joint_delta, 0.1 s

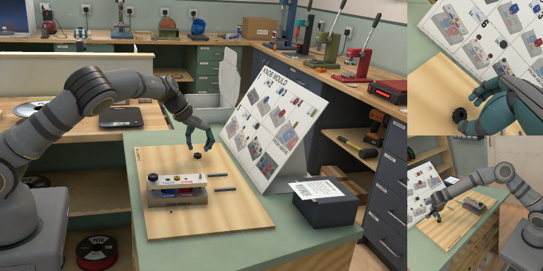R joints 5 46 56 81 -77 61 80, 564 243 909, 0 0 -100, 98 -17 0, 34, tips 12 16 104, 20 62 106, 5 63 106. Torso joints 474. Base. Camera 305 -785 1398, 24 89 -39, 97 -23 5

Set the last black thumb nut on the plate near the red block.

R500502494514491487515499t501501500i500498500m500498500 B500500500
